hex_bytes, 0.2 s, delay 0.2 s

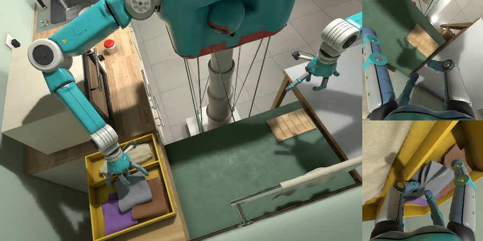R -316 800 187, 10 90 -42, 19 -43 -88, 19, tips 0 -17 123, 75 0 122, 0 15 129, -75 0 122. L 389 702 491, 2 100 -4, -26 4 96, 28, tips 0 21 123, 96 0 109, 0 -21 123, -93 0 112. Base. Camera 1773, -12 88 46, 99 14 0

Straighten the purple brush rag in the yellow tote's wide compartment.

8037E07D4800800800CBD8008008008008008008008227FF800800800800800800800800800C7D800800800800800800800800800800800800800800800
